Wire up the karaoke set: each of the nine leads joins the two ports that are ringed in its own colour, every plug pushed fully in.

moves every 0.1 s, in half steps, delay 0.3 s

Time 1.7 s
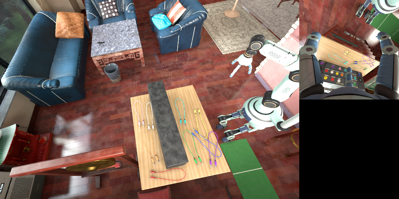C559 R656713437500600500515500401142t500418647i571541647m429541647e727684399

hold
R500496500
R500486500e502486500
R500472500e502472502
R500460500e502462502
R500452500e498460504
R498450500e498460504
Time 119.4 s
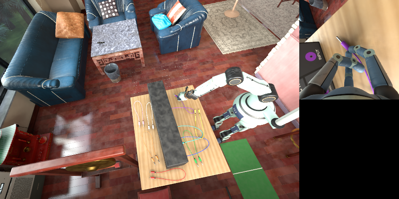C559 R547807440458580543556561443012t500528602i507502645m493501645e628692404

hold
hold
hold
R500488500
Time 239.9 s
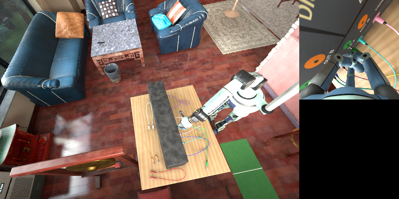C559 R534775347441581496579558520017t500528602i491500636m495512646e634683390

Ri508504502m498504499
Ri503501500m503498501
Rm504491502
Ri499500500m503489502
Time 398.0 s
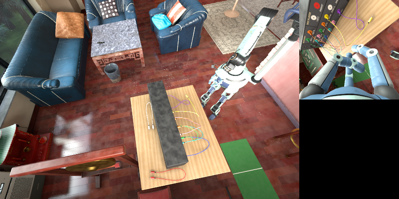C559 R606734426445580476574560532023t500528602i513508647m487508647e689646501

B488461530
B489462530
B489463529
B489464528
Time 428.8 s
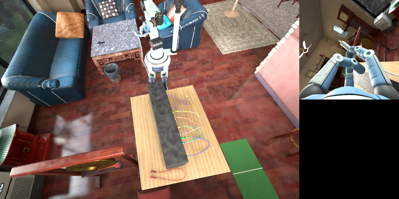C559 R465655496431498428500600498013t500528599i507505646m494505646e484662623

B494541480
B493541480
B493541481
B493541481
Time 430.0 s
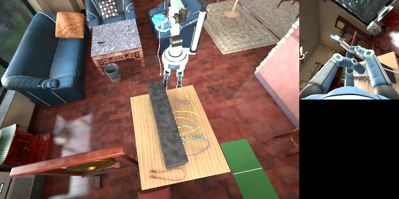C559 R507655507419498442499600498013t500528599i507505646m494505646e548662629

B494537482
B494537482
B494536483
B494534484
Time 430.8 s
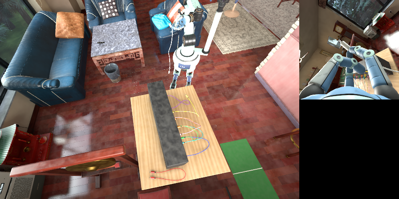C559 R533655510413498451499600498013t500528599i507505646m494505646e586662627

B495530485
B495530486
B495529486
B496528487
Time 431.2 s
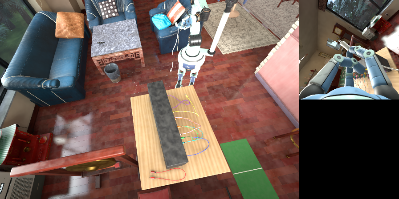C559 R545655511411498455499600498013t500528599i507505646m494505646e603662625

B496527487
B496526488
B496524488
B496524489
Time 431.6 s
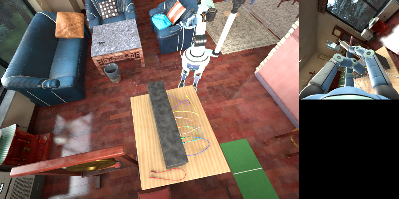C559 R555655511409498459499600498013t500528599i507505646m494505646e617662622

B496523489
B496521490
B496520490
B496519491
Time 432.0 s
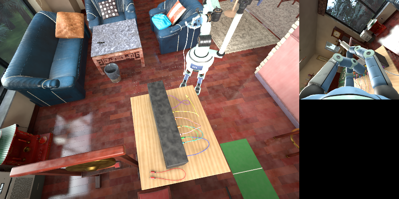C559 R563655510408498462499600498013t500528599i507505646m494505646e630662620

B497518492
B497517492
B498515492
B498514493
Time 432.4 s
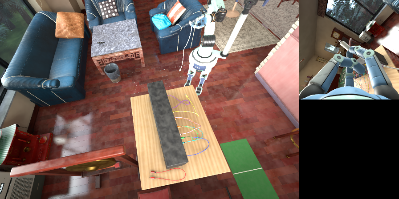C559 R570655510406498465499600498013t500528599i507505646m494505646e640662617

B498513494
B498511495
B498510495
B498509496
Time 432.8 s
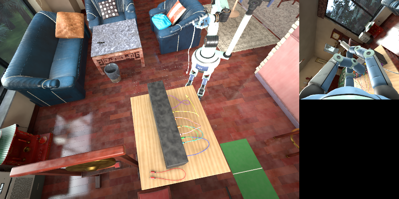C559 R576655509406498467499600498013t500528599i507505646m494505646e647662615

B498507497
B499506497
B499505498
B500503498
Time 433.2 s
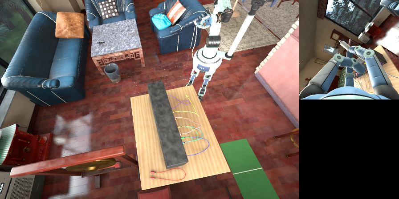C559 R579655509405498468499600498013t500528599i507505646m494505646e651662614

B500502499
hold
B500501499
B501502498
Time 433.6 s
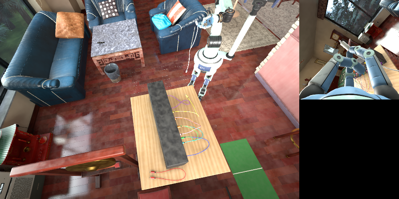C559 R581655509405498469499600498013t500528599i507505646m494505646e653662613

B502505497
B502507496
B503508494
B504510493
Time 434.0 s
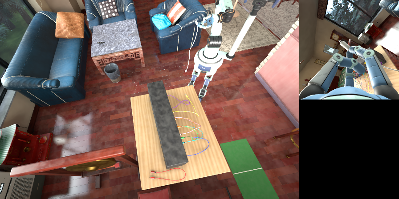C559 R581655509405498469499600498013t500528599i507505646m494505646e654662613

B504512492
B505513491
B506514490
B506516489
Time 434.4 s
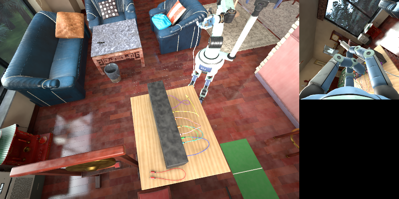C559 R582655507404498471499600498013t500528599i507505646m494505646e658662609

B507518488
B507520486
B508521485
B509522484
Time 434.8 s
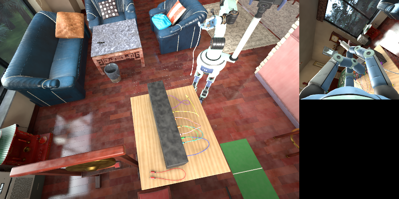C559 R585655504403498474499600498013t500528599i507505646m494505646e665662603

B509523484
B510525483
B510526481
B511528480
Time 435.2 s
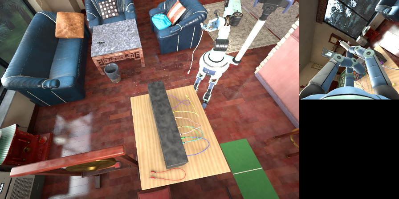C559 R589655499402498479499600498013t500528599i507505646m494505646e674662594

B511529480
B512530479
B512531478
B513532478
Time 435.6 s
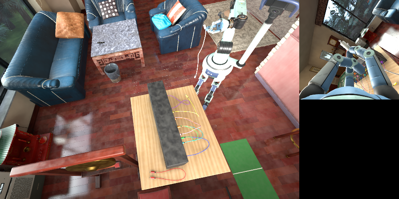C559 R594655492401498484498600499013t500528599i507505646m494505646e684662582

B513533477
B513534476
B514535475
B514536475
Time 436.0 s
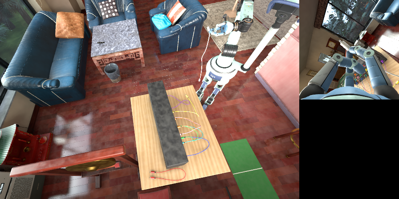C559 R599655484400498491498600499013t500528599i507505646m494505646e695662567

B514536475
B515537474
B515538473
B515538473
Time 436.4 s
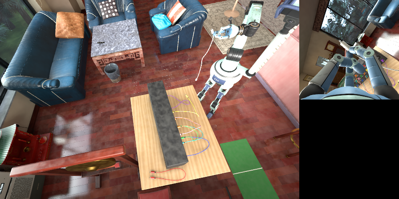C559 R604655475400498499498600499013t500528599i507505646m494505646e706662550

B515538473
B516540472
B516540472
B516540472
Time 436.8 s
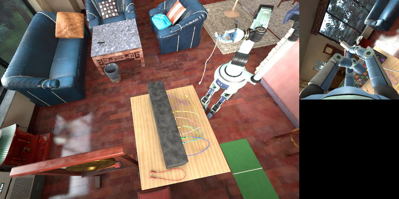C559 R609655464400498507498600499013t500528599i507505646m494505646e717662531

B516540472
B516540472
B516540472
B516540472
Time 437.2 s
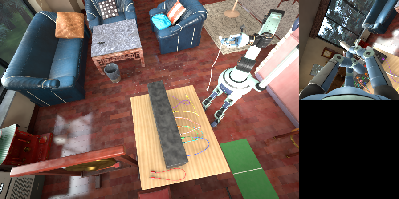C559 R613655453401498515498600499013t500528599i507505646m494505646e726662510

B516540472
B516539472
B516539472
B516539473
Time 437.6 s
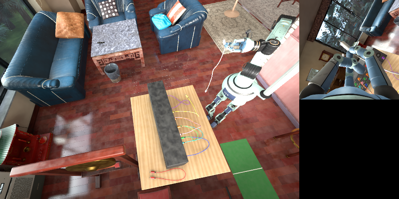C559 R615655442403498524498600499013t500528599i507505646m494505646e733662489

B515539473
B515538473
B515538473
B515537474
